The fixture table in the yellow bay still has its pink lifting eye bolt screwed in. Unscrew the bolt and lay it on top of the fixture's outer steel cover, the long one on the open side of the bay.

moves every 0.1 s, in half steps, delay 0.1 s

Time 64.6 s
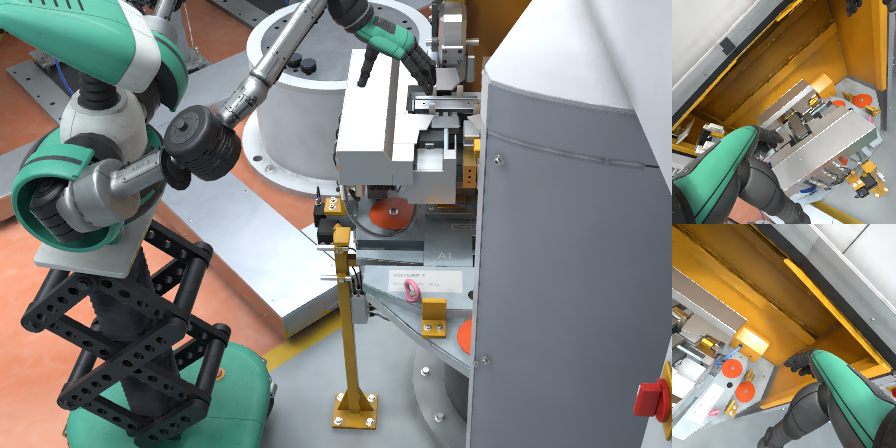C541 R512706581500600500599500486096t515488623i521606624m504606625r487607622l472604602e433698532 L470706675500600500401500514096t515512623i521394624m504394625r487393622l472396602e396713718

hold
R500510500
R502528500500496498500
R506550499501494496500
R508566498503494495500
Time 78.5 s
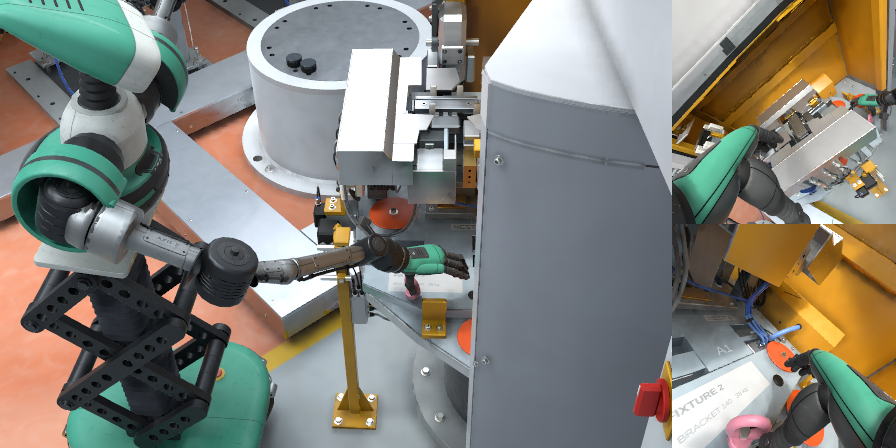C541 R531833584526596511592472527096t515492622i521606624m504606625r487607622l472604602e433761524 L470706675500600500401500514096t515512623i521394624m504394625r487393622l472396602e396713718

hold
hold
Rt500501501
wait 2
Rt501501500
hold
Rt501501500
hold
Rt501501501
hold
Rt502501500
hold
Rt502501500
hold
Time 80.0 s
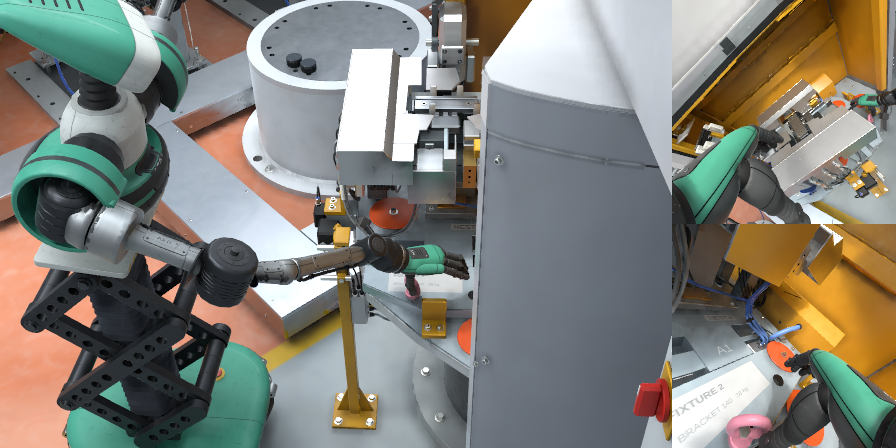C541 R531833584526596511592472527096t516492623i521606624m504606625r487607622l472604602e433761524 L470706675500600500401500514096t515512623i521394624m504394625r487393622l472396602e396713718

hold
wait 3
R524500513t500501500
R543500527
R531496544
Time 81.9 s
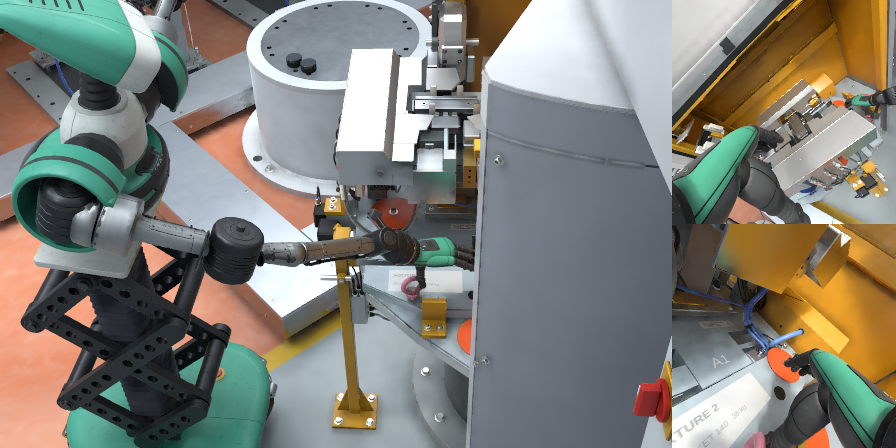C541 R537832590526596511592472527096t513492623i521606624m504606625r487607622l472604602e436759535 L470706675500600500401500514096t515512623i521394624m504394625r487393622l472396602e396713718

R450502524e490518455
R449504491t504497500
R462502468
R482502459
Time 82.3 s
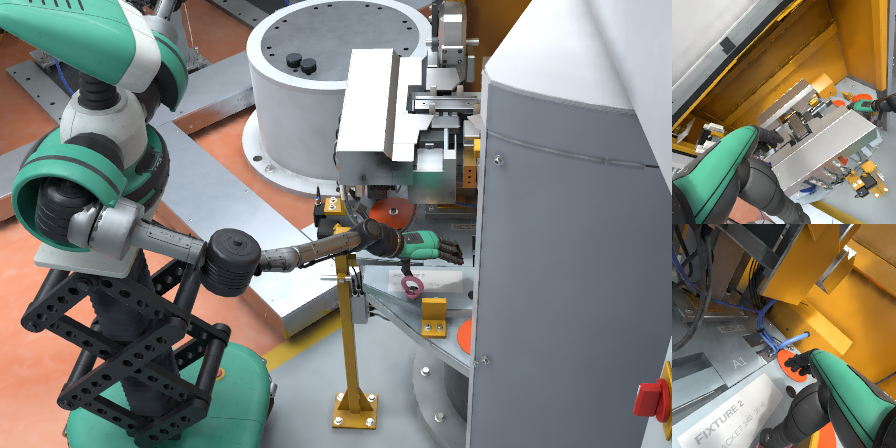C541 R528832593526596511592472527095t517496624i521606624m504606625r487607622l472604602e434761530 L470706675500600500401500514096t515512623i521394624m504394625r487393622l472396602e396713718

R499502461
R509500469
R511498479t496500500
R509498488
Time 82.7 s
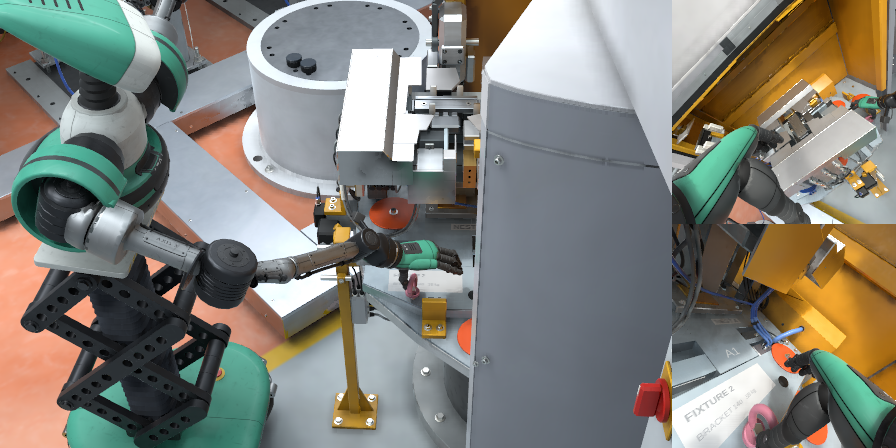C541 R528832587526596511592472527096t519492623i521606624m504606625r487607622l472604602e433761523 L470706675500600500401500514096t515512623i521394624m504394625r487393622l472396602e396713718

R504500493t496501500
R491504498499506502500t496502500
R476508502497512505500t496502500
R463512509497514505500t497500500
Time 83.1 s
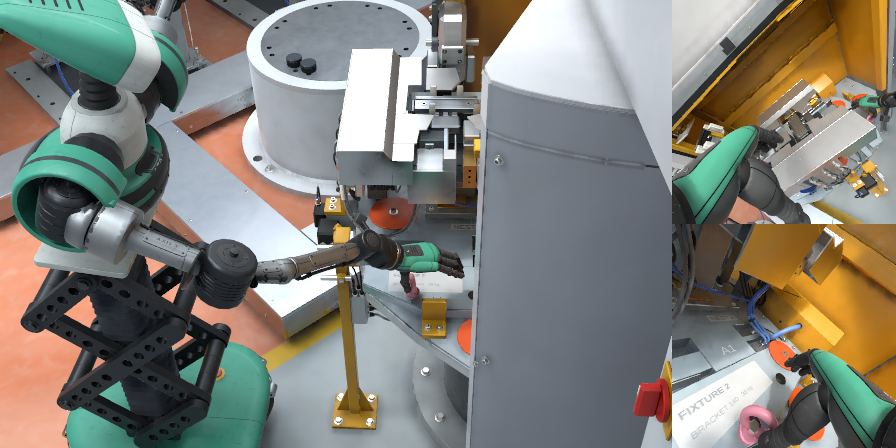C541 R528833585526596510593473525096t516492623i521606624m504606625r487607622l472604602e433761523 L470706675500600500401500514096t515512623i521394624m504394625r487393622l472396602e396713718

R457512510496516507500t500497501
R463510509496516507500t501496500
R473510506497512505500t501496500
R486506503
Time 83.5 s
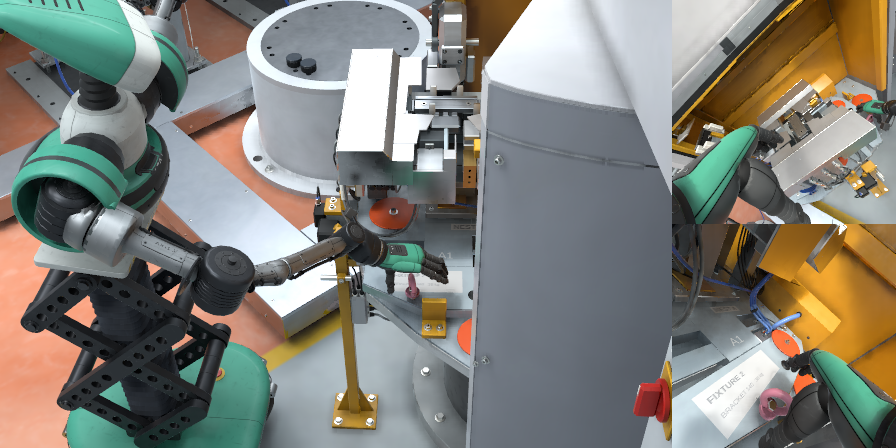C541 R519836587522598504597478514096t515490623i521606624m504606625r487607622l472604602e431764521 L470706675500600500401500514096t515512623i521394624m504394625r487393622l472396602e396713718

hold
R500498498498500500500
hold
hold
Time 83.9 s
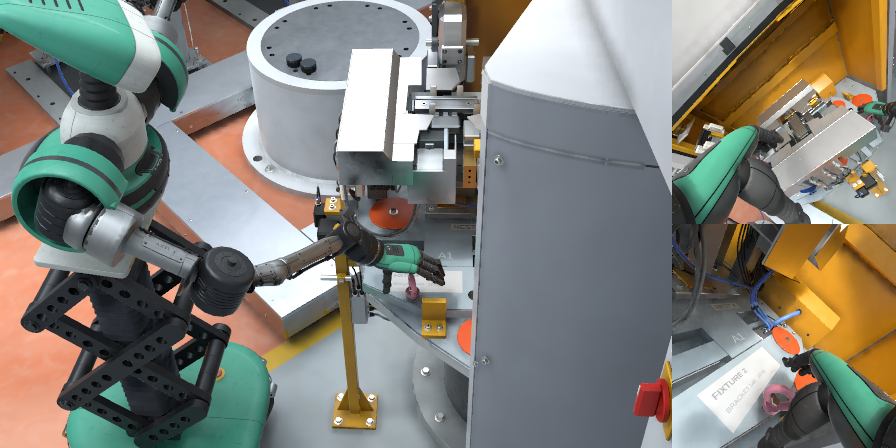C541 R518836587521598503597478513096t515488623i521606624m504606625r487607622l472604602e431764521 L470706675500600500401500514096t515512623i521394624m504394625r487393622l472396602e396713718

Rt500502501i500498501m500497500r500497500l500498501
R500500500t500504501i500495501m500495500r500495500l500497502
Rt500504501m500495500r500495500
Rt500506501i500494500m500495500r500495500
Rt500506501i500495500m500495500r500495500l500497502
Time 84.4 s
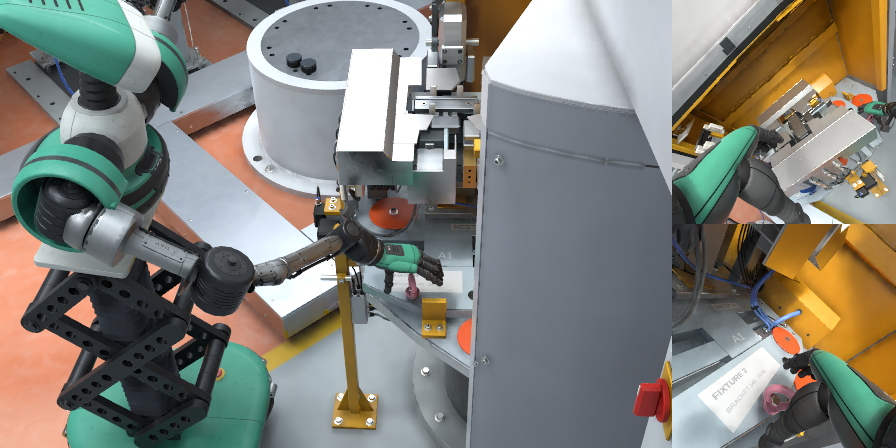C541 R518836587521598503597479513095t515491624i521601625m504602625r488602622l472602604e431764522 L470706675500600500401500514096t515512623i521394624m504394625r487393622l472396602e396713718

Ri500495500m500495500r500495500l500497502
Rt500502500i500494500m500495500r500495500l500497502
Ri500495500m500495500r500495500l500497502
Ri500495500m500495500r500495500l501496502
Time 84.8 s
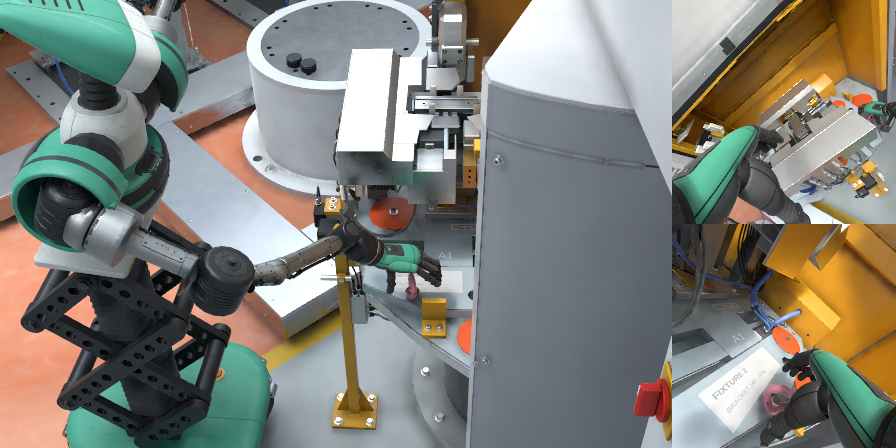C541 R518836587521598503597479513082t515497626i521593625m504595625r488595622l472598606e431764522 L470706675500600500401500514096t515512623i521394624m504394625r487393622l472396602e396713718

Rt500501499i500495500m500495500r500495500
Rt500503500i500494500m500495500r500495500l500495502
Rt500505500i500495500m500495500r500495500
Rt500504500i500495500m500495500r500495500l500496501
